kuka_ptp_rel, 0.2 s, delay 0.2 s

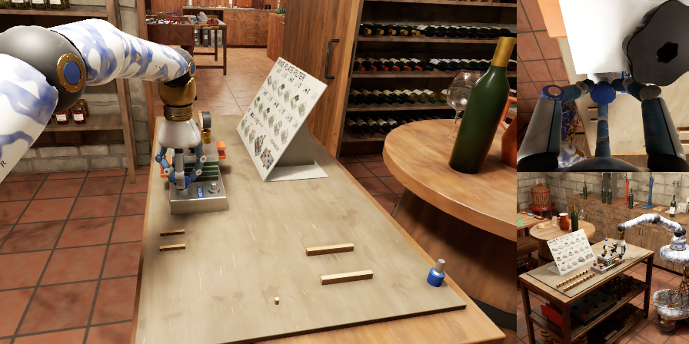R joints -34 55 -5 50 5 74 95, 581 338 89, 0 3 -100, 42 -91 -2, 33, tips 0 -23 146, 21 12 146, -23 13 145. Torso joints 483. Base. Camera 203 -298 479, 62 64 -45, 73 -68 4

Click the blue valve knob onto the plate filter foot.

PTP_REL {A1 -0.02, A2 -0.24, A3 -0.01, A4 -0.15, A5 -0.01, A6 0.38, A7 0.03}
GRIP(17.8)
SET_index({index_x -0.4, index_y -0.8, index_z -0.9})
